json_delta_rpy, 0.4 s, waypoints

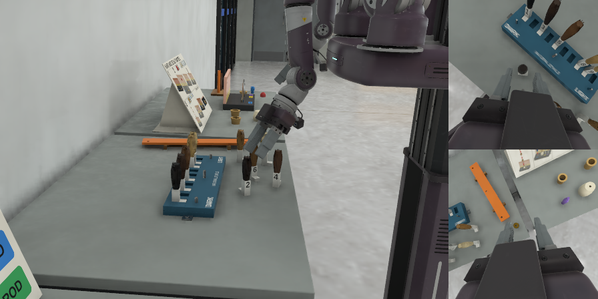R 247 -481 236, 60 -15 -79, -25 -97 0, 46. L 326 32 121, 50 33 -80, 55 -84 -1, 46. Base. Camera 327 1191 474, 7 -95 -29, -100 -8 3

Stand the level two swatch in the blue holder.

{"right": {"position": {"x": 0.7, "y": 0.0, "z": -0.1}}, "left": {"position": {"x": 14.4, "y": 10.5, "z": -30.0}, "rotation": {"roll": -0.1, "pitch": 0.0, "yaw": -0.5}}, "base": {"forward": 0.0, "left": -0.1, "turn_left": 0.0}}
